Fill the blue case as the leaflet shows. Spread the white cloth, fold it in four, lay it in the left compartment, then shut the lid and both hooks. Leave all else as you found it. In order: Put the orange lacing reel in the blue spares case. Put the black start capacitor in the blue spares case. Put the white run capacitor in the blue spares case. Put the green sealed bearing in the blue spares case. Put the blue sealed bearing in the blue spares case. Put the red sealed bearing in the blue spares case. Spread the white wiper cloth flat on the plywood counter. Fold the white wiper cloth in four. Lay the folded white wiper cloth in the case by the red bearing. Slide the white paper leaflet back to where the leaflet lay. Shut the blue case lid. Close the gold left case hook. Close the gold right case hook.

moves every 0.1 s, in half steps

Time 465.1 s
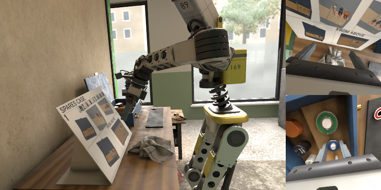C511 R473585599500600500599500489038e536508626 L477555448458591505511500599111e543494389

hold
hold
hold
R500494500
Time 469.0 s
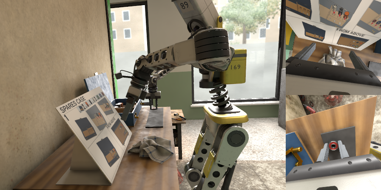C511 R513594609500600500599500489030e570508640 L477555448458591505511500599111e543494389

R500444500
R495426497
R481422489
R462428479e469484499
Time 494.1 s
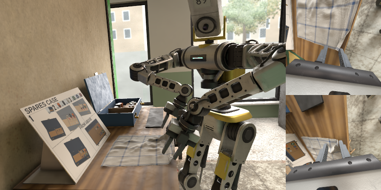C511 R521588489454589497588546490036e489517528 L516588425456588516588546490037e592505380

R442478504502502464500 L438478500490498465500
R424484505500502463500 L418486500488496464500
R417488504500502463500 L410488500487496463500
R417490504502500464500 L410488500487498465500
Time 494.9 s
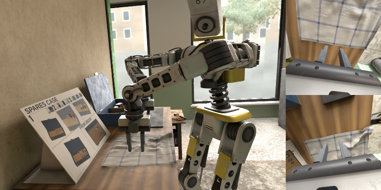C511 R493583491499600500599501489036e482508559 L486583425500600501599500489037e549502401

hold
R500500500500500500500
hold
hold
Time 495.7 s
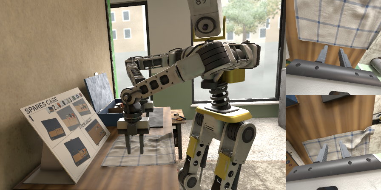C511 R493586491500600500599500489036e482510559 L486586425500600500599500489037e548503402

R511546497 L512546502
R509544496 L511542501
R505534498 L506534501
R503526499 L503526502
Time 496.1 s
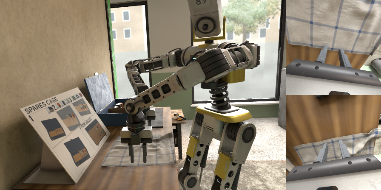C511 R495595490500600500599500489036e483515557 L488595425500600500599500489037e548507402

R501518498 L502516501
R500510500 L500510500
hold
hold
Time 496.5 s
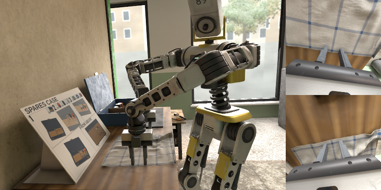C511 R495597490500600500599500489036e483516556 L488597425500600500599500489037e548509402

R502508501500500500490 L500506500500500500490
R500508500500500500490 L500506500500500500490
R499508502500500500490 L500504500500500500490
R499508502501500498490 L500504500500500500490
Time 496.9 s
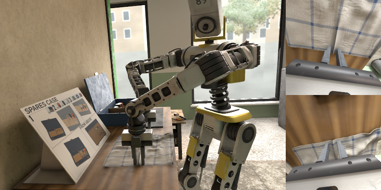C511 R496597490500600500599500489026e483516556 L488597426500600500599500489019e548509402

R499508502501500498490 L500506500500500500491
R499508502500500500492 L500506500501500498492
R499508502500500500492
R501508503500500500495 L501504498500500500495
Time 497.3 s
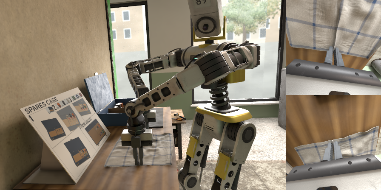C511 R495597490500600500599500489007e483517556 L488597426500600500599500489008e547509403

hold
hold
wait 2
R499498502 L501496498
R499486502 L500484500
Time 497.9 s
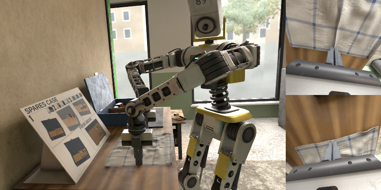C511 R495596490500600500599500489002e483516557 L488597425500600500599500489003e548509402

R497462501 L496462500e502474497
R493440501502500501500 L491440500501500503500e504464493
R483424502503500504500 L484424500e506458497
R475412504502500505500 L477412501502500505500e504454497
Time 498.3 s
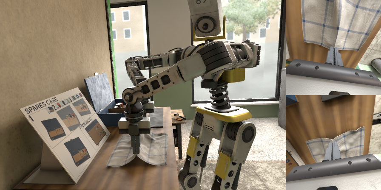C511 R493583490498600501599502489002e482510558 L486583425498600500599502489003e549502401

R469404506501500507500 L469404503501500507500
R467404506501500507500 L466402504501500507500
R465410506501500507500 L464410503502500505500
R465426506502500505500e504452509 L462426502502500505500
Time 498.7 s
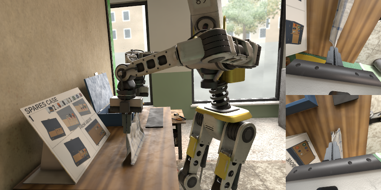C511 R486563491493600500599507489002e482499562 L478563426493600501599507489003e549493402

R467458506502500505500e503470506 L467460502501502507500
R475492504501500507500 L476492502501502507500
R498520499501500507500 L500520500501500507500
R526538494501500510500 L525536496501498510500e527502472
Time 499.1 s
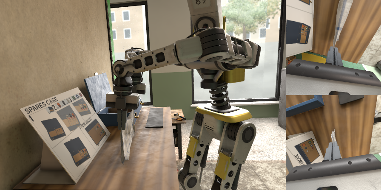C511 R483562492488599501599512489002e483496563 L476562426488599501599512489003e548492403

R552546493502500513500 L552546490502500513500
R567548491503500515500 L566548489503500515500
R574554491503500520500 L574554491503500520500
R577558490502500524500 L577558490502500524500
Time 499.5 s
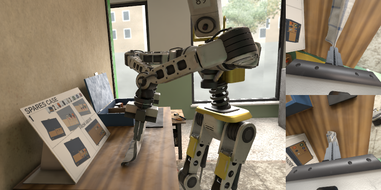C511 R497573490475597503596525490002e482500554 L490573424475597502596525489003e561494392

R574562491502500529500 L574564491503500527500
R568564492504500530500 L568566492504500530500
R561562493504500530500 L560564495504500530500
R551556494503502527500 L551556494503500527500
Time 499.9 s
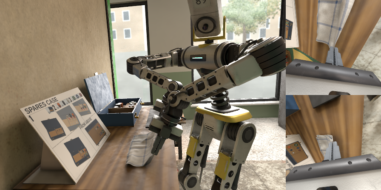C511 R511587489454589505588546491002e486509533 L504587423455589505589545491003e578502383

R540548495502502522500 L540546495503502523500
R529540498501500519500 L530538496503502520500
R519528499501500514500 L518528496501500514500
R511516497502500508516 L510516499500500509516
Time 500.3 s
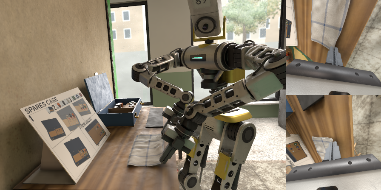C511 R517594488444582506582557491003e493518521 L510594422444583507582556491004e589511381

R505508498501500503500 L504508500
L501502498
hold
R502502501501500498512 L501500498500500500512
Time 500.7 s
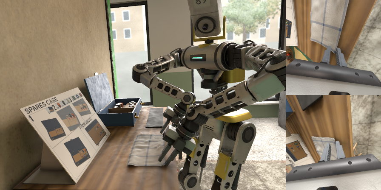C511 R517594488442581507580559490027e494519520 L509594422443582507581558491029e590512381

R506494501501500494500 L505492498500500496500
R519488499499498486512 L517486498500498488521
R516468504499494481500 L518468501498496483500e492462498
R502452513499490477500 L517460507499494481500
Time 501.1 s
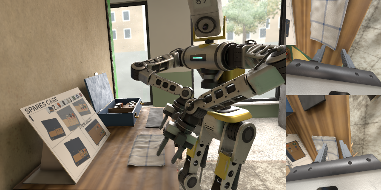C511 R519589489451587505587550493040e492517522 L513590422450587505586550492051e590508381

R479448525499482477500 L506462517502488485500
R459452537501474478500 L498470524504480489500
R449452542502468480500 L491474529505478491500
R445452545501466482500 L488476530504476493500
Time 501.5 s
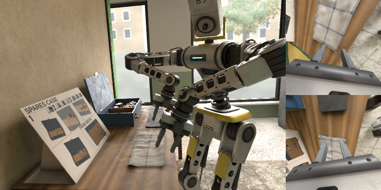C511 R510579496465594497593535511040e483504543 L512583427457590501590543506051e585504382

R447456546503466483500 L490478531506476494500
R448458544503468483500 L490480534506476494500
R456464542503468486500 L490486538507472492500
R465474542506466490500 L491494545507470492500
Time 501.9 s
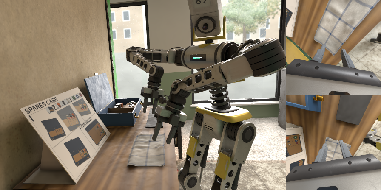C511 R501571505476597492592525531040e484494570 L510580434461592498589538523051e575503384

R472482542507466492500 L492500551508466491500
R478486540506466494500 L492504555508464491500e430504534
R480488539507466495500e523486557 L493504558508464491500
R480488539507466495500e525488550 L494504556509464489500
